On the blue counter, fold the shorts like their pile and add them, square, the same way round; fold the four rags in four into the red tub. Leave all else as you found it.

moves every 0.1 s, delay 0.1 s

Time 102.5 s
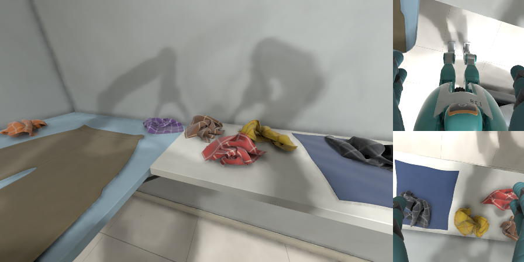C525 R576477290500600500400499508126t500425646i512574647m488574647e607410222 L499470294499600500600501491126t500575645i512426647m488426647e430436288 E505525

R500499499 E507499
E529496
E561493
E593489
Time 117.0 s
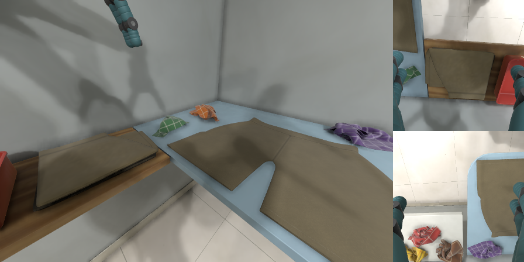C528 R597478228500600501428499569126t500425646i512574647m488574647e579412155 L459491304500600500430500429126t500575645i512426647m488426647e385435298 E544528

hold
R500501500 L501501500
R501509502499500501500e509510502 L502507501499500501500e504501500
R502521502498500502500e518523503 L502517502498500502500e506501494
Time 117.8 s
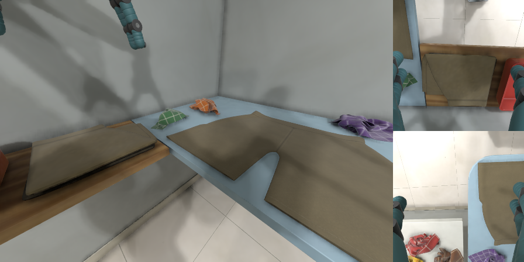C528 R597481229498600499427499569126t500425646i512574647m488574647e588418155 L459494304497600495429495429126t500575645i512426647m488426647e395415283 E544528

R499508500501500499500e509529493 L501524505497499503500e514515500
R498499501501500499500e503516495 L500511503e504512498
R498496499501500499500e499503497
hold
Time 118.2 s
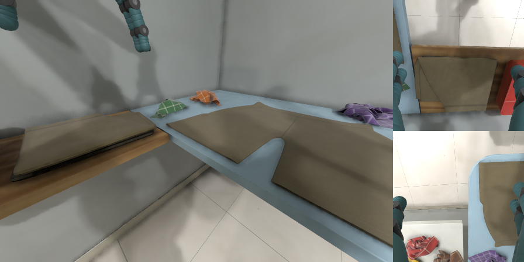C528 R602469231500600501428499570126t500425646i512574647m488574647e595411156 L466487310493599492430490430126t500575645i512426647m488426647e404404288 E544528

hold
hold
hold
hold
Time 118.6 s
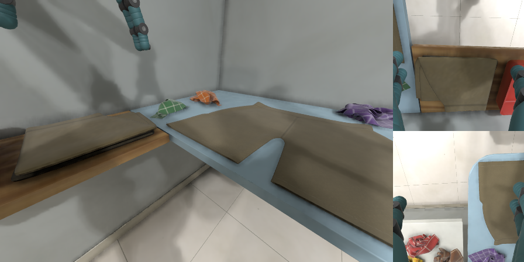C528 R601469231500600501428499570126t500425646i512574647m488574647e594411156 L466487310493600493430490430126t500575645i512426647m488426647e404404288 E544528

L500500500500498501500
L500501501500497501500e500502503
L500501502500495500500e497504505
R500500500 L499501502500493500500e496505505
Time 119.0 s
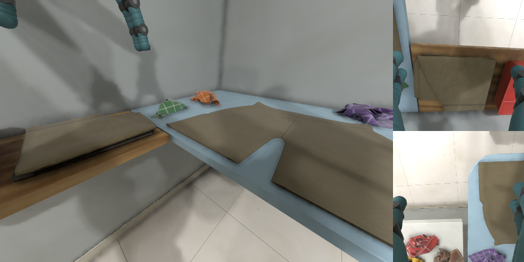C528 R602469231500600501428499570126t500425646i512574647m488574647e595411156 L466487310493599493432490427126t500575645i512426647m488426647e404405289 E544528

L499501502500492500500e497505506
L500502502500491501500e497506507
L500502503501489501500e497507508
L500502504501487501500e496509509
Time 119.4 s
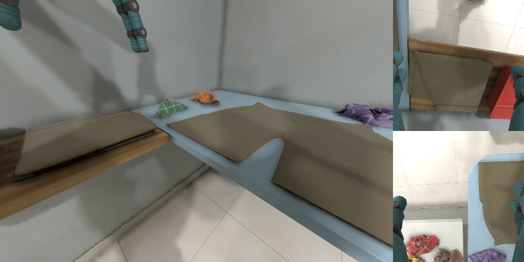C528 R601469231500600501428499570126t500425646i512574647m488574647e595411156 L466487311493599492441490420126t500575645i512426647m488426647e403407291 E544528

L499502504501486501500e496509510
L500503504500485501500e496510511
L500503505500483501500e496511512
L500504505501482502500e497513513
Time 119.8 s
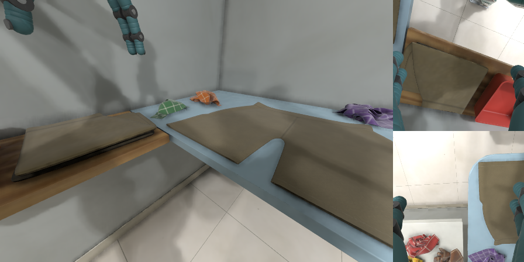C528 R601469231500600501428499570126t500425646i512574647m488574647e594411156 L466488312494599492460490409126t500575645i512426647m488426647e401411295 E544528

L501503506501481502500e497513514
L502504506501480502500e498513515
L502504507502479503500e499514516
L502505507502477503500e500515517
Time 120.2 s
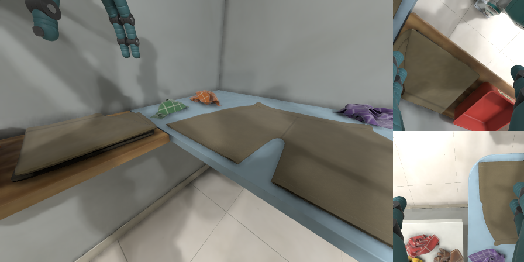C528 R601469231500600501428499570126t500425646i512574647m488574647e594411156 L466490315493599491488491401126t500575645i512426647m488426647e399416301 E544528

L503505507502477503500e501515517
L504505507503476503500e502515518
L505506507503475504500e504515519
L506505508503475504500e506514519
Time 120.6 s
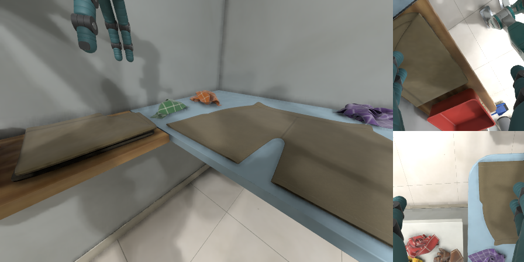C528 R601469231500600501428499570126t500425646i512574647m488574647e595411156 L467492318491599492524494403126t500575645i512426647m488426647e400423309 E544528

L506506508504475504500e506515518
L507505508505474503500e507515518
L508505508506474503500e508514518
L509504508506474504500e512513519
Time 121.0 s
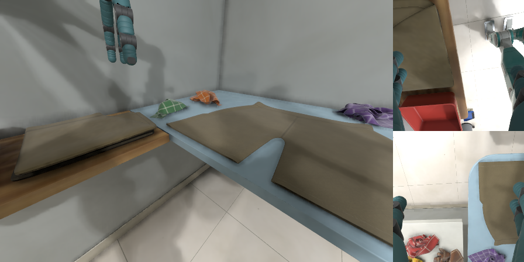C528 R601468231500600501428499570126t500425646i512574647m488574647e594411156 L471494322488599495563504422126t500575645i512426647m488426647e404431319 E544528

L509505508507473504500e514513519
L510504508508473503500
L511503508509474502500
L512503508509474502500
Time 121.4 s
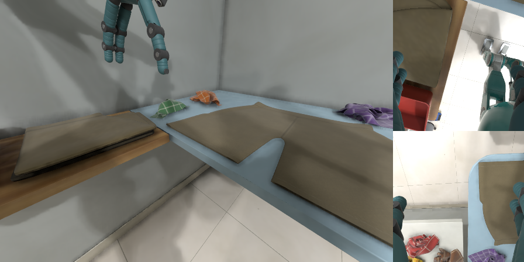C528 R601469231500600501428499570126t500425646i512574647m488574647e594411156 L474496326485599500585513450126t500575645i512426647m488426647e408435325 E544528

L513502508510474502500e520508517
L513501508511474501500e520504514
L514500507511474500500
L514501507511475500500
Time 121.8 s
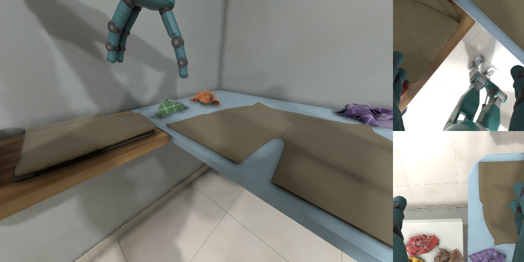C528 R601469231500600501428499570126t500425646i512574647m488574647e594411156 L480497329481598509597520489126t500575645i512426647m488426647e417439332 E544528

L520499507512477498500e526505514
L534499503508483496500e536504516
L548500497501493494500e543506517
L554502491496500493500e545507515
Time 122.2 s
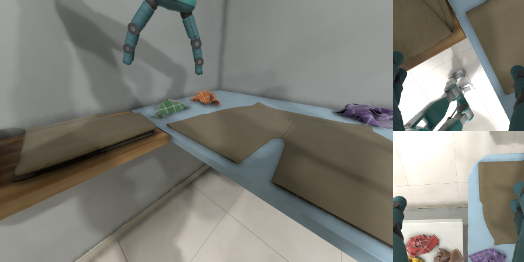C528 R601469231500600501428499570126t500425646i512574647m488574647e595411156 L490497332479596517596516525126t500575645i512426647m488426647e429441339 E544528

L554501487495504493500e543505511
L551500484495505494500e544502507
L548499483495504495500e542502504
L545500481496503495500e540504502
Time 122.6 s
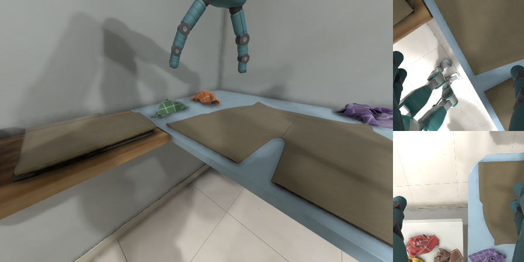C528 R601469231500600501428499570126t500425646i512574647m488574647e594411156 L513497327489599511597509521126t500575645i512426647m488426647e449443344 E544528

L541500480496503495500e537501499
L537500480496504496500e535500497
L534498481497503497500e532500496
L530499481498503497500e529500495
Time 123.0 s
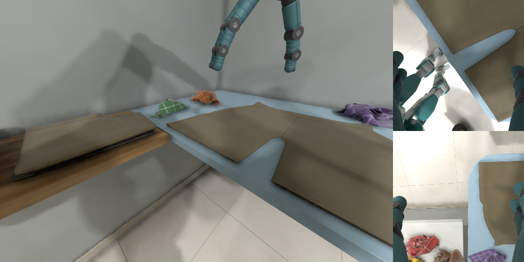C528 R601469231500600501428499570126t500425646i512574647m488574647e595411156 L532497318495600505599504515126t500575645i512426647m488426647e467444344 E544528

L527500481498502498500e526501495
L523500483498502498500e523499494
L520499485498502498500
L517499487
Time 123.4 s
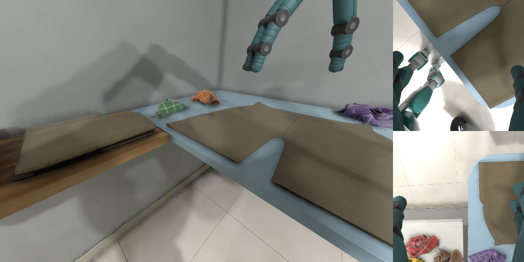C528 R601469231500600501428499570126t500425646i512574647m488574647e595411156 L545497309498600502599502512126t500575645i512426647m488426647e479444341 E544528

L513500489499501499500
L510500491
L507500493499501499500
L504500496
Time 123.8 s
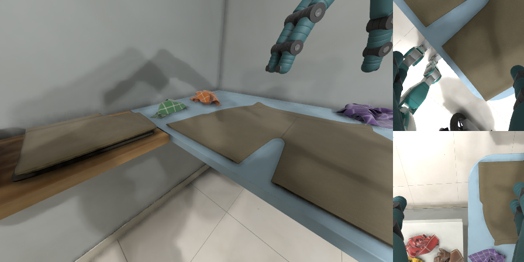C528 R601469231500600501428499570126t500425646i512574647m488574647e594411156 L551497304499600500599500510126t500575645i512426647m488426647e485444339 E544528

hold
hold
hold
R501500500
R503498498501501500500
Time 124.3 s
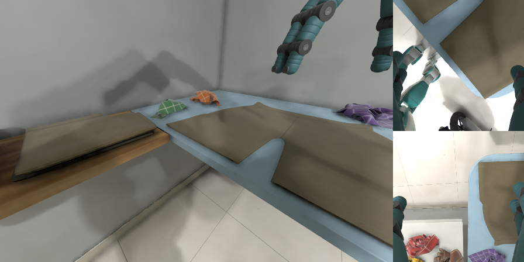C528 R601469231500600501428499570126t500425646i512574647m488574647e594411156 L552497303500600500600500510126t500575645i512426647m488426647e486444338 E544528

R507495496502503499500
R511492495503505498500
R514490493503506498500
R518489491504507499500
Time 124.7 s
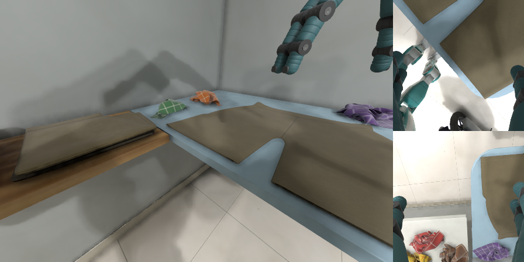C528 R605466229502600504432498573126t500425646i512574647m488574647e595413153 L552497303500600500600500510126t500575645i512426647m488426647e486444338 E544528

R521488488505509499500e501511483
R523487486506510499500e501513481
R524487484507511499500e504517480
R526489483508512500500e506521481
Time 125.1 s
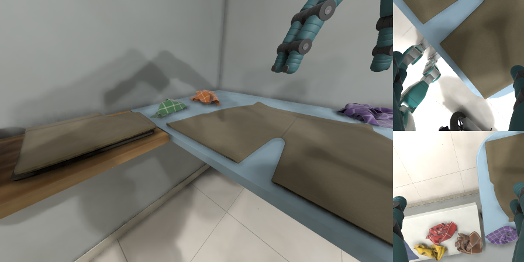C528 R615460224504599513443492582126t500425646i512574647m488574647e596417146 L552496303500600500600500510126t500575645i512426647m488426647e486444339 E544528

R527491482508513501500e507525483
R526495482507513502500e509529486
R526497484507512503500e511531490
R525501486507512504500e513532494
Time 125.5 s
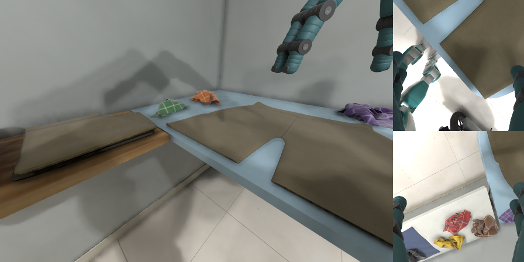C528 R626457216505597524460480590126t500425646i512574647m488574647e599429138 L552496303500600500600500510126t500575645i512426647m488426647e486444339 E544528

R524506490507512506500e514534498
R522510496506510507500e516536505
R521514501505510508500e518535513
R520515509504511509500e519534520
